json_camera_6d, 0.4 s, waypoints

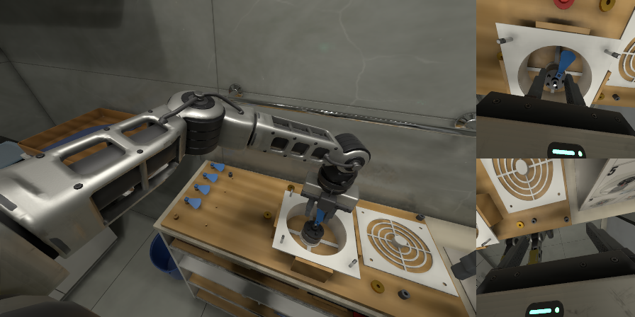R 446 210 301, 0 77 63, 94 22 -27, 110. L 211 150 485, 0 77 64, 89 29 -35, 35. Base. Camera 1323, 0 -77 -63
{"right": {"position": [0.446, 0.210, 0.301], "rotation": [0.348, -0.595, 0.725, 0.937, 0.221, -0.269], "gripper": 0.110}, "left": {"position": [0.211, 0.150, 0.485], "rotation": [0.456, -0.567, 0.686, 0.890, 0.288, -0.353], "gripper": 0.035}, "base": [0.000, 0.000, 0.000]}

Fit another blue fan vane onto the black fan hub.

{"right": {"position": [0.445, 0.210, 0.301], "rotation": [0.348, -0.595, 0.725, 0.938, 0.220, -0.270], "gripper": 0.110}, "left": {"position": [0.150, 0.127, 0.495], "rotation": [-0.237, -0.607, 0.759, 0.971, -0.147, 0.186], "gripper": 0.035}, "base": [0.000, 0.000, 0.000]}
